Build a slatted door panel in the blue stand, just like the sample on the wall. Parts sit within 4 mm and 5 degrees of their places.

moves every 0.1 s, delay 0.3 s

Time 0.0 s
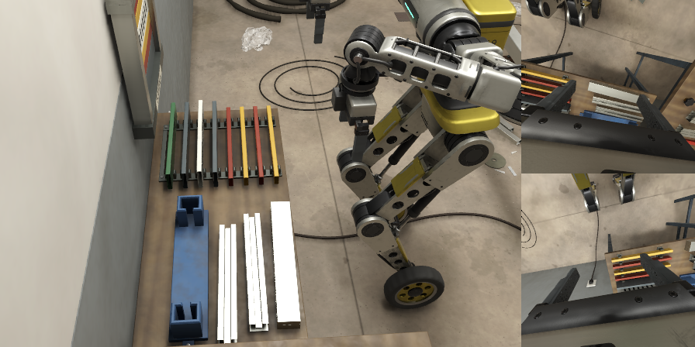C546 R537693561500600500510500401110e538649632 L548692454500600500510500401110e616648431

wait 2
L501501499
L501502497501500500500
L501504496503501501500e505508497
L502506495504501501500e507511496
L503509494504502501500e507513496
L502511494505503502500e508517495
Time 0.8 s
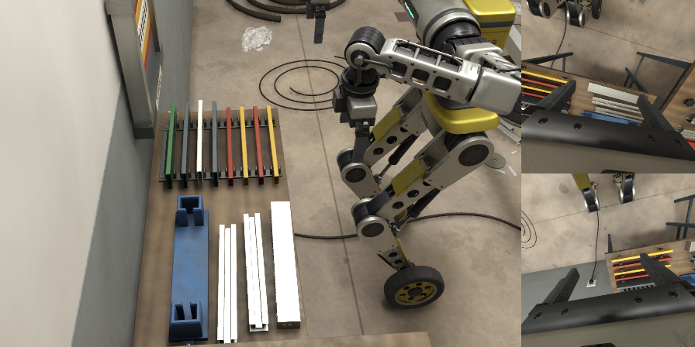C546 R537693561500600500510500401110e538649632 L549693453499600502510502400110e617650430

L501513496506504502500e507518495
L500515498507505502500e505521495
L499518500508506503500e504525495
L497520503508508503500e501528495
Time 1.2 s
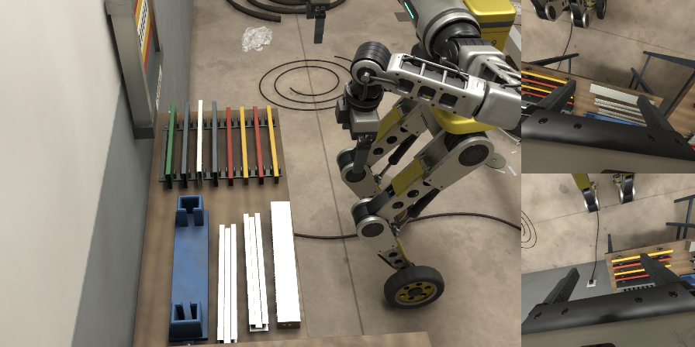C546 R537693561500600500510500401110e538649632 L549698451497599510505510401110e620656428

L494521508508510503500e495528496
L491521513509512504500e492530496
L488521518509514505500e489532498
L486520523508517505500e481532499
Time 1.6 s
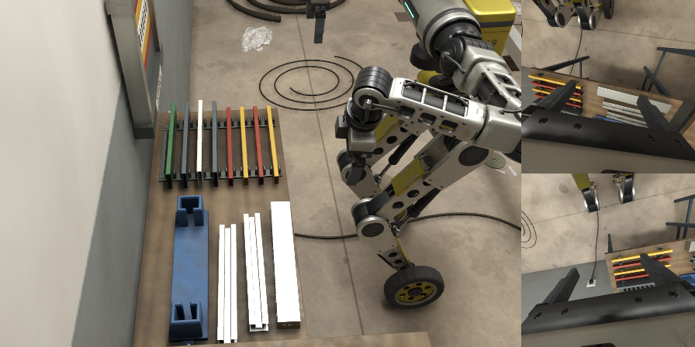C546 R537693561500600500510500401110e538649632 L548707453495597524490524403110e620668426

L484519529507519505500e478526501
L481516534506521506500e473524503
L481513537505522506500e469520505
L481510539503524506500e464513507
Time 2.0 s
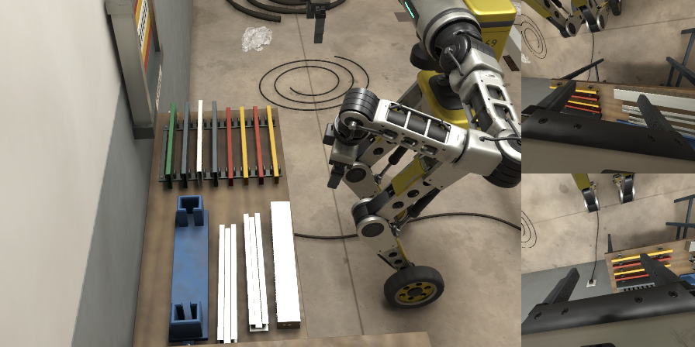C546 R537693561500600500510500401110e538649632 L541716464496593537464533413110e613681426

L482508541501525507500e462508509
L483505541499525507500e461504511
L484503539497525507500e462499512
L486501537496525507500e462493514
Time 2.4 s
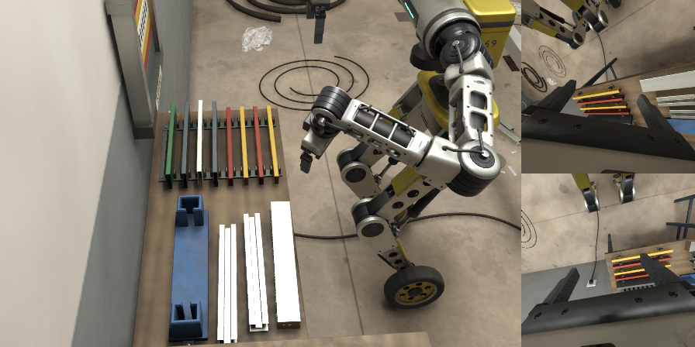C546 R537693561500600500510500401110e538649632 L534720479501591541436532430110e597688429

L488500535494525507500e465489514
L490499531493524507500e467485515
L492499526492522507500e471482515
L493498521491520506500e474479515
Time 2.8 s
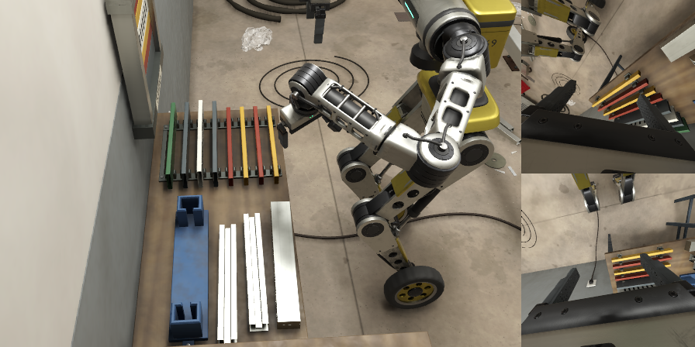C546 R537693561500600500510500401110e538649632 L527720497506595532409519462110e581686435

L494498517491519505500e477478515
L494498513491517505500e481480515
L494498509491514505500e485481513
L495498507491512504500e488482511
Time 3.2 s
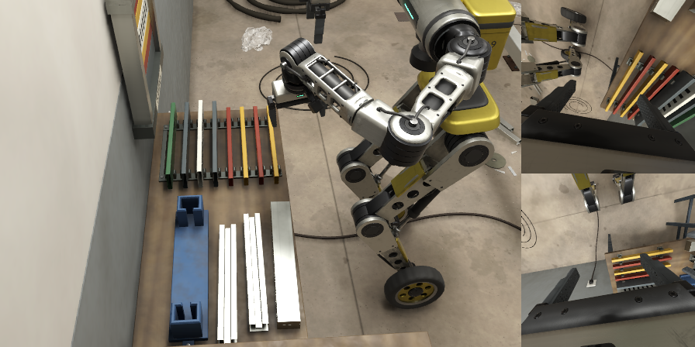C546 R537693561500600500510500401110e538650632 L524720506505598517401507490110e569677442

L496498505492510503500e489484512
L496498503494508503500e493486509
L497498501496506502500e495490507
L499499500497503501500
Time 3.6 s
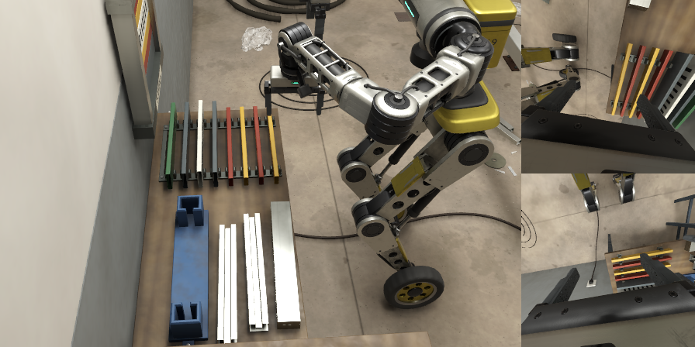C546 R537694561500600500510500401110e538649632 L522719509502600504400501507110e563669447

L500500500
hold
L500500500500501500500
hold
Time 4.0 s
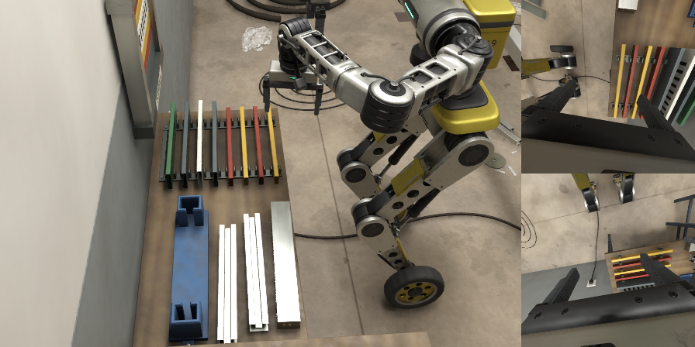C546 R537693561500600500510500401110e538649632 L522719509500600500401500511110e562666449

L500500500500500500500
R500498500 L500498500
R500492500e500492500 L500492500e500491500
R500484500e500483500 L500483500e500482500
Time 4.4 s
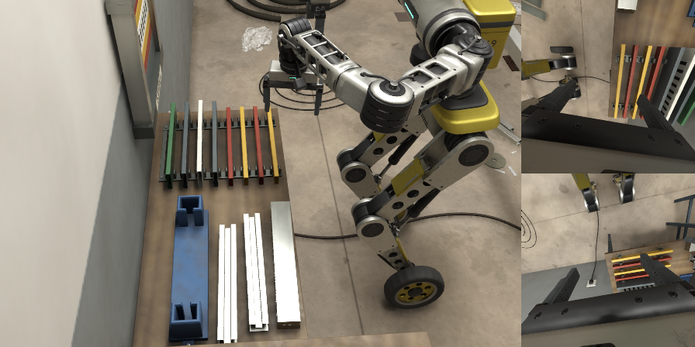C546 R537693561500600500510500401110e538649632 L522719509500600500401500511110e562666449

R500477500e500478500 L500477500e500477500
R500473500e501477499 L500474500e500477500
R500477500e500479500 L500478500e500480500
R500480500e500480500 L500480500e500480500
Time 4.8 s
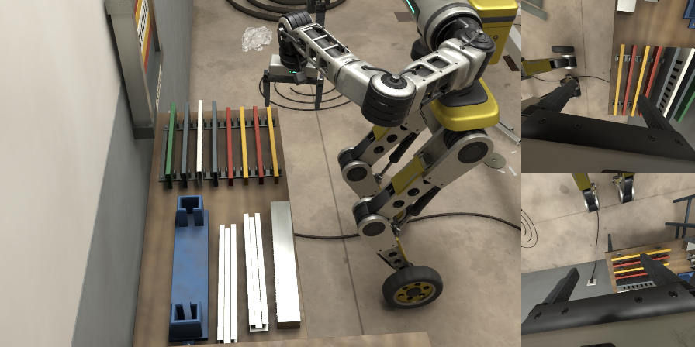C546 R537687561500600500510500401110e538643632 L522712509500600500401500511110e562660449

R500481500e500480500 L500480500e500480500
R500481500e500480500 L500480500e500480500
R500484500e499481500 L500484500e500481500
R500491500e499487501 L500491500e500487500
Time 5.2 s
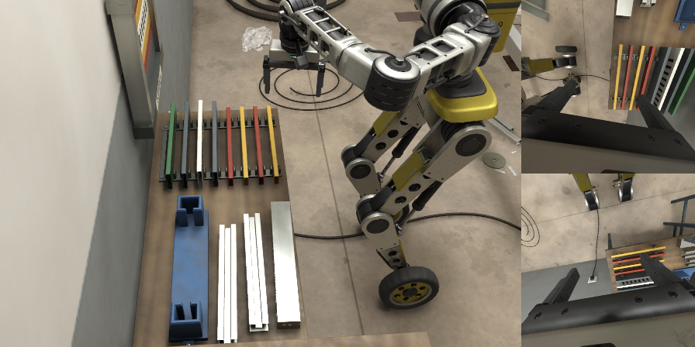C546 R537676561500600500510500401110e538634632 L522701509500600500401500511110e562651449

L500498500
hold
hold
hold
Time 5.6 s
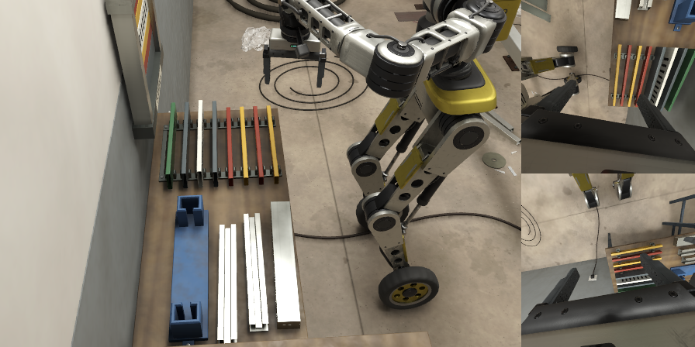C546 R537673561500600500510500401110e538629632 L522698509500600500401500511110e562645449

hold
B500500502
B500500509
B500500517
B500500526
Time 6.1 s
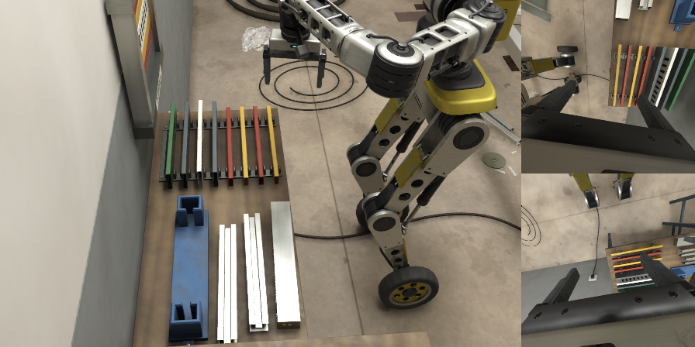C546 R537673561500600500510500401110e538629632 L522698509500600500401500511110e562646449

R500500499 B500500535
B500500543
L500500499 B500500550
B500500557
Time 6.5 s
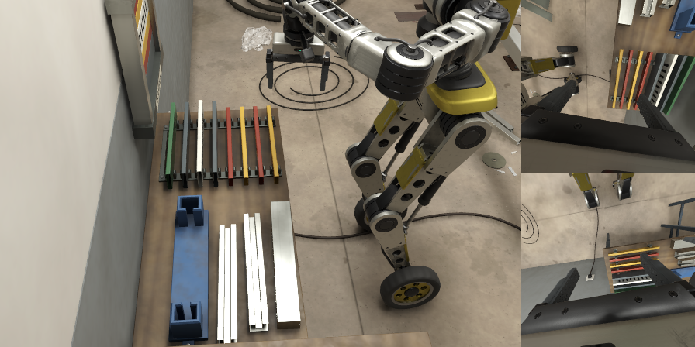C546 R537673556500600500516500401110e532629625 L525698503500600500400500505110e570646445

L501500499 B500500563
B500500568
B500500572
B500500576
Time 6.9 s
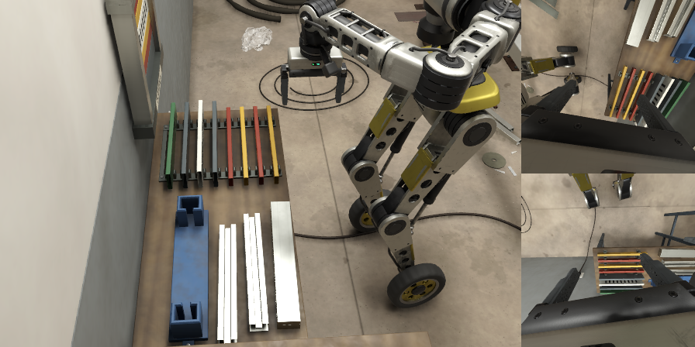C546 R538673542500600500531500405110e522629609 L534698488500600500401500489110e590646438

B500500580
B500500582
R501500499 L500500500500499500500 B500500582
B500500582
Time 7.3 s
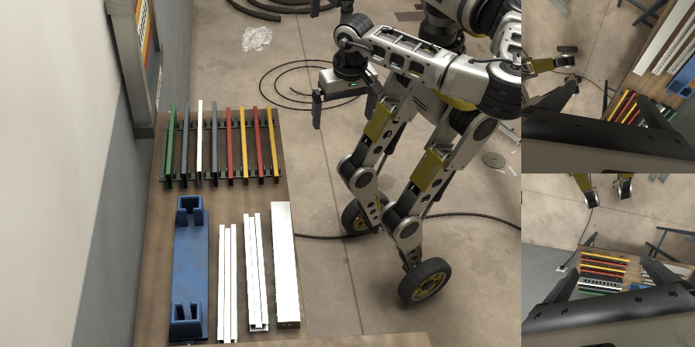C546 R543673524500600500552500414110e513629585 L552698470500600500405500468110e618646433

R500500500 B500500581
B500500579
B500500577
B500500573
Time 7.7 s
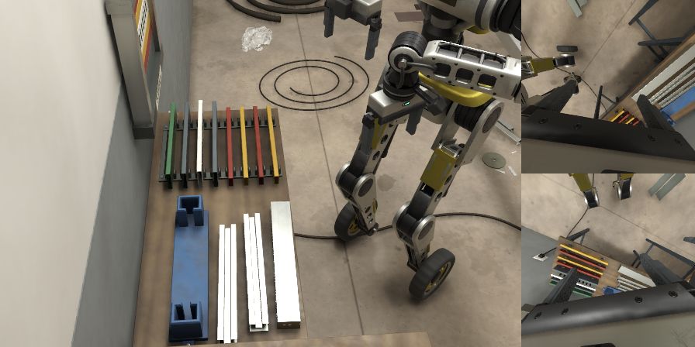C546 R554673505500600500571500430110e509629557 L576698455500600500417500444110e649646436

B500500568
B500500562
B500500557
B500500550
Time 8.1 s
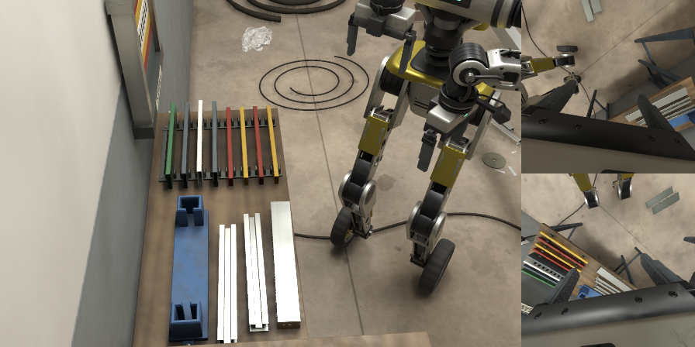C546 R569673490500600500587500450110e512629532 L603698447500600500433500425110e675646445

B500500543
B500500534
R499500501 L499500500 B500500526
L499500500500501500500 B500500518
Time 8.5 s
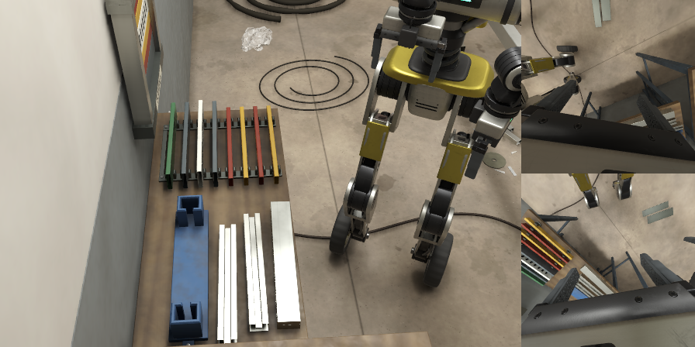C546 R579673483500600500593500463110e517629515 L618698445500600500445500417110e691646454

L498500500 B500500509
L499500500 B503500502
R499500500 B510500498
R499500499 B519500497
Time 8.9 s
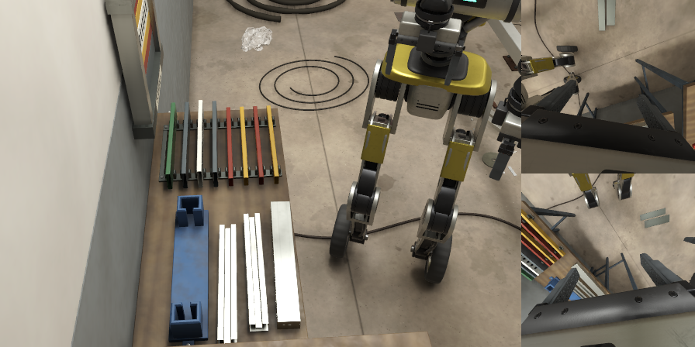C546 R585673480500600500595500470110e519629509 L626698445500600500450500413110e697646458

B529500497
B538500496
B547500495
B554500494
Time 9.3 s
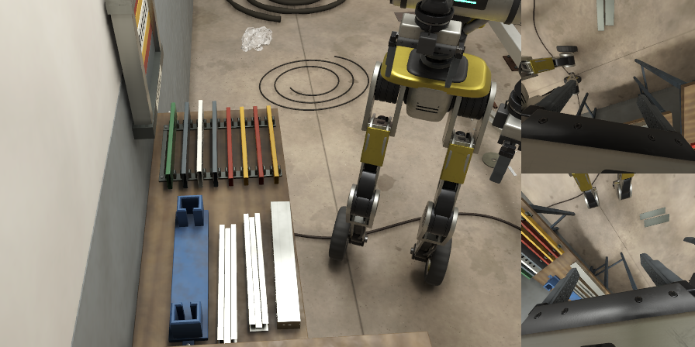C546 R582672474500600500595500469110e517629503 L623698438500600500449500414110e694646451

B559499493
B563499493
B567500493
B569500492
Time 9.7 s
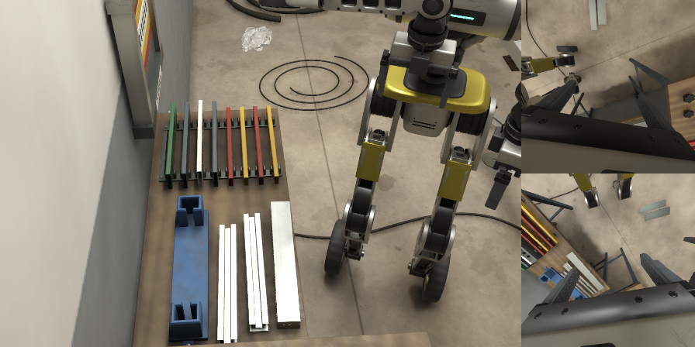C546 R575673456500600500595500467110e509629483 L615698420500600500448500415110e685646428

B569499492
B567499492
B565500493
B561500493
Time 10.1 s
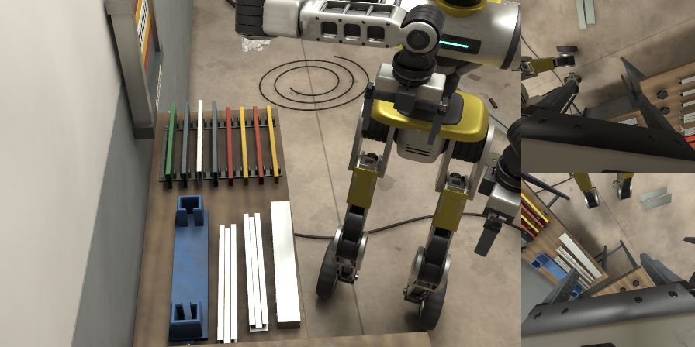C546 R561673426500600500594500465110e498629458 L601698389500600500446500416110e672646398

B556500494
B550499494
B543499495
B535500496
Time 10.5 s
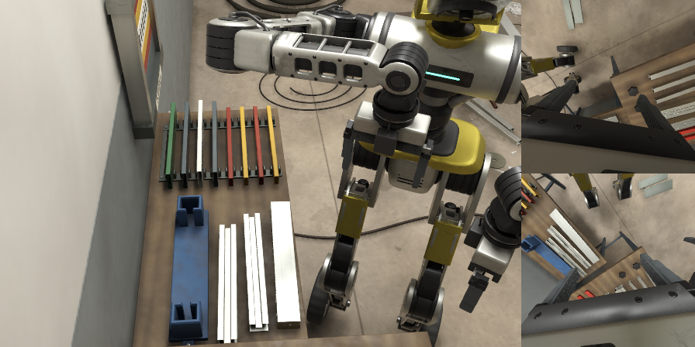C546 R551673404500600500593500463110e487629435 L590698366500600500444500417110e661646372

B525500497
B515500498
B506500499
B501500495
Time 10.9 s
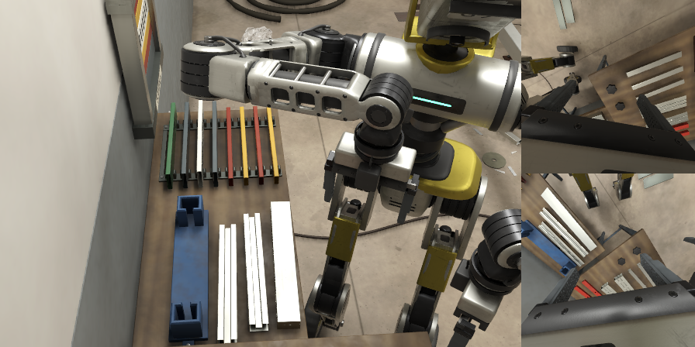C546 R543673388500600500592500462110e480629422 L582698350500600500443500418110e653646356

B499500486
B500500475
L499500500 B501500464
R499500500 L499500500 B501500455
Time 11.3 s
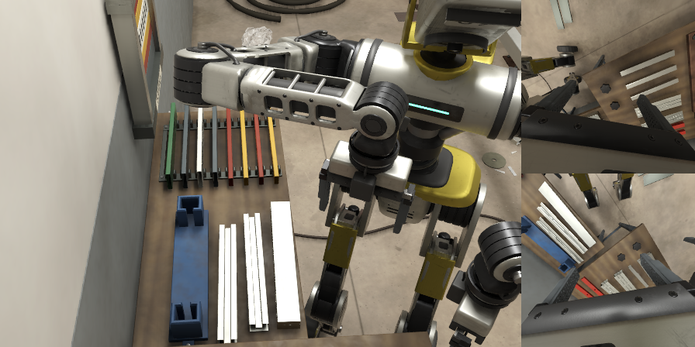C546 R542673387500600500592500461110e479629423 L580698348500600500442500418110e651646354

B500500447
B500500440
B500500433
L499500500 B500500428
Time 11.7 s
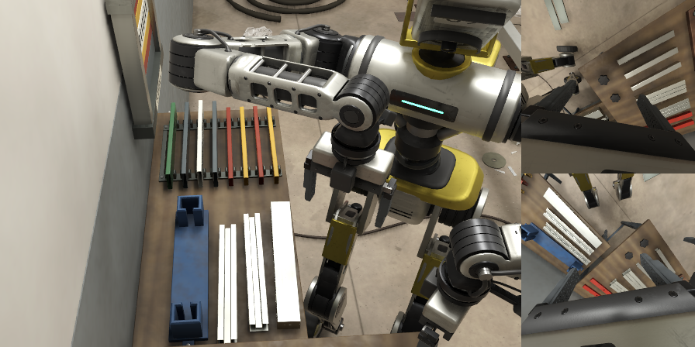C546 R532673393500600500586500449110e475629437 L564698350500600500431500427110e636646346

B500500424
R500500501 B500500421
B500500420
B500500421
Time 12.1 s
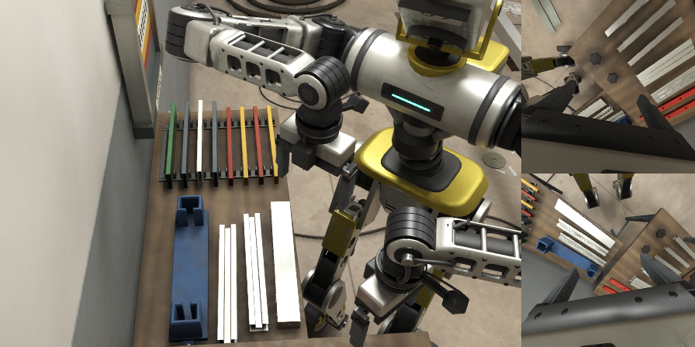C546 R521673405500600500575500434110e473629461 L544698356500600500419500441110e611646338

B500500422
R500500500 B500500425
B500500429
B500500435
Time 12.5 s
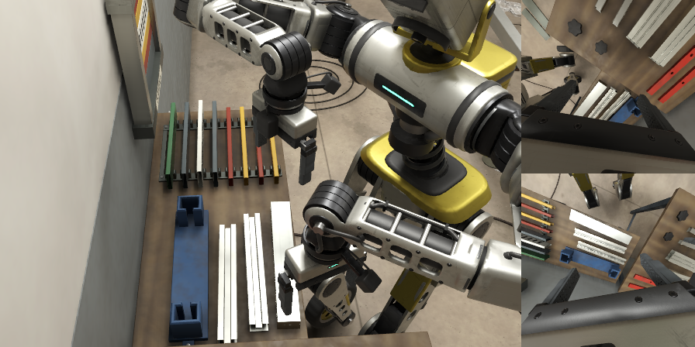C546 R509673424500600500554500416110e477629488 L518698371500600500406500465110e581646336

B500500442
B500500450
B500500458
R500500499 B500500468
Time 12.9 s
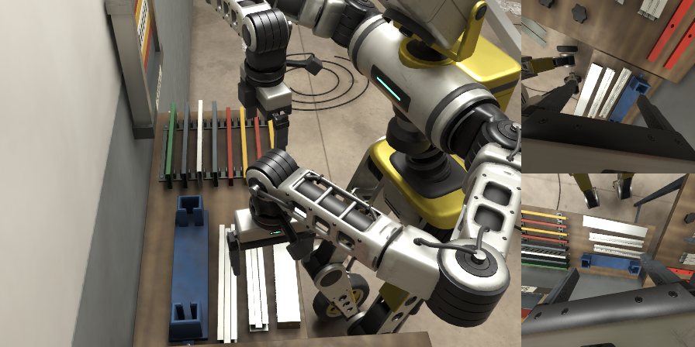C546 R504673439500600500538500408110e485629509 L503698385500600500402500482110e557646340

B500500478
L501500499 B500500488
R500500499
hold
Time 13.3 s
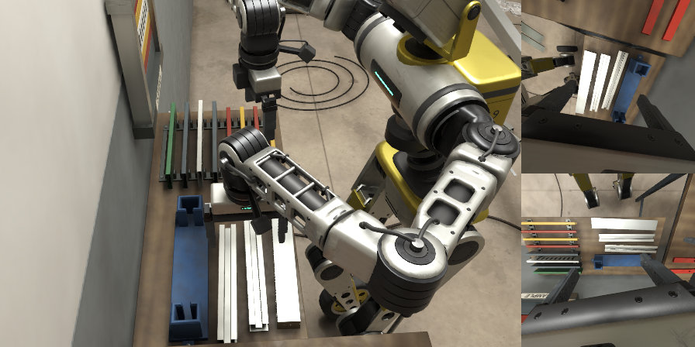C546 R502673449500600500527500404110e490629519 L495698395500600500400500494110e545646343

hold
hold
hold
R499499502499502500500 L498507505502500500495
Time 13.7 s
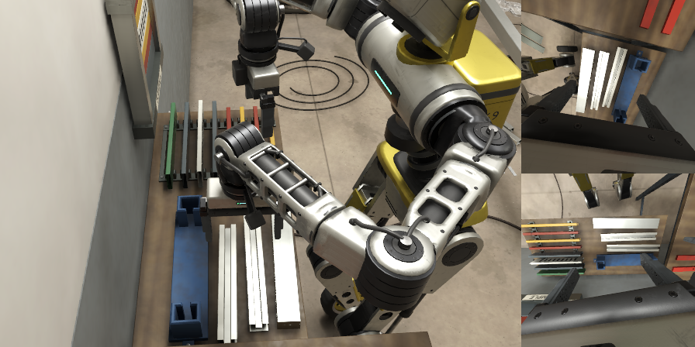C546 R501673449500600500526500403110e491629520 L495698396500600500400500495110e544646343

R498498504499505501495 L496515511503500500485
R498498505498507502500 L494523518505500500500
R498498506498508502494 L492529523507500501488
R497496509497510502500 L490534527508500501500
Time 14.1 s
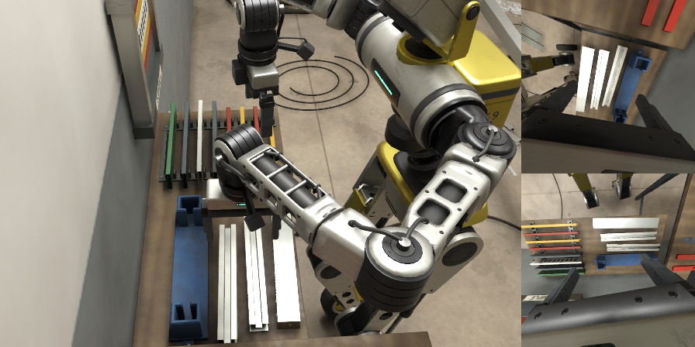C546 R501672450499600499523499403105e491629521 L494701398500600503400500495095e543647344

R495495511496514502494 L489538530509501500488
R494495513495516503500 L489539531510501500500
R494495514495517504493 L489539531510500501488e489523513
R495494514496517504500 L489538530509500501500
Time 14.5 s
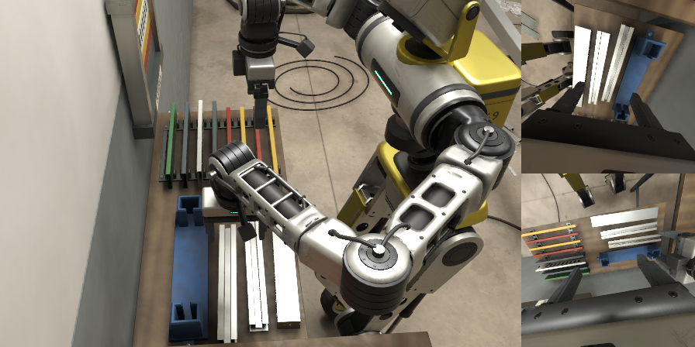C546 R499670454495600494504494400093e492628527 L489717411500599516400501496071e538656348

R494494514496517503493 L490536528509500501493
R494494514495517503500 L492530523508500501500
R494494515495517503494 L493523518506500501500
R494494515495517504500 L495515513504500501500
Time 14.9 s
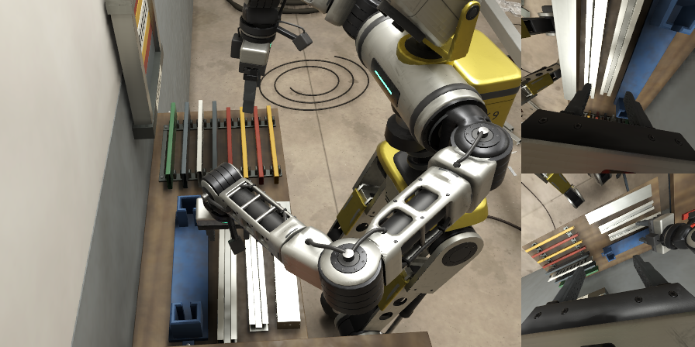C546 R497668461487599489479487403079e495627536 L485734424499596529400501496052e533667354

R494494515495517504493e511497518 L497509508
R494494514495517503500e511497517 L499504504501500500500
R494494515496518503494 L500502501500500500497
R494494515496518503500
